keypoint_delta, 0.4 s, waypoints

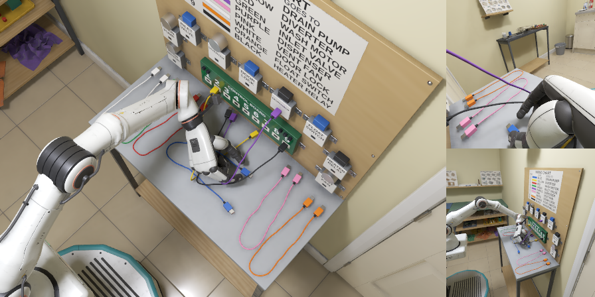R 29 1324 484, 70 70 -9, -16 3 -99, 15, tips 21 41 177, 22 92 178, 9 61 105, -14 57 94, -30 55 85. Base. Camera 1368, -1 92 38, 100 1 0

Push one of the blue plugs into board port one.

R506505500500501504498501496t500500500i499500500m500501499r500501499l500500500 B500500500
